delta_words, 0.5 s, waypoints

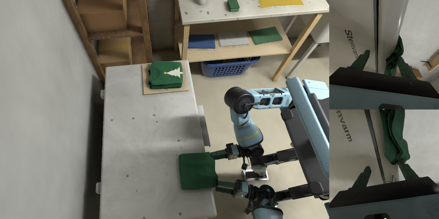R 217 1125 334, -97 20 -13, -19 -98 -6, 78. L 231 1123 186, -98 5 19, -3 -99 13, 78. Base. Camera 1940, -2 88 48, 100 3 0

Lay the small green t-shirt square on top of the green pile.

R right 17 up 2 away 2 close 11 L right 16 up 2 away 1 close 11 B500500500
